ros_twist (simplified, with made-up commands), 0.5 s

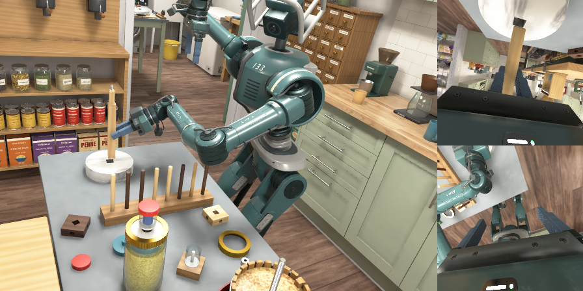R 316 -83 1211, 0 0 -100, 0 -100 0, 110. L 574 16 950, 88 6 -47, -7 100 0, 23. Base. Camera 637 1122 1518, -33 -82 -46, -94 29 16

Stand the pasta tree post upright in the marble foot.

right_twist: {linear: {x: 0.000, y: 0.000, z: 0.000}, angular: {x: 0.00, y: 0.00, z: 0.00}}
right_gripper: {position: 0.110}
left_twist: {linear: {x: 0.003, y: -0.005, z: -0.020}, angular: {x: 0.00, y: -0.04, z: 0.02}}
left_gripper: {position: 0.000}
cmd_vel: {linear: {x: 0.000, y: 0.000}, angular: {z: 0.000}}
